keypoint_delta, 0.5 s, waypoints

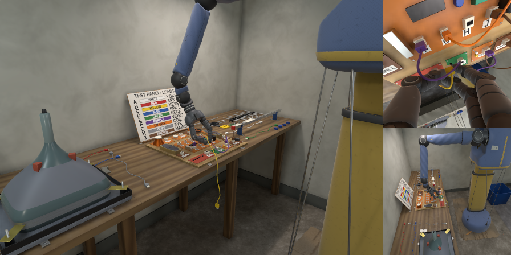R 80 438 1203, 47 84 -28, 84 -33 44, 0, tips 0 -11 175, 15 20 179, -15 -2 173. Base. Camera 1232, 0 29 96, 100 0 0

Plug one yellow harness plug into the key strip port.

R495473447500499500500499500t500522488i500473489m500491495 B500500500
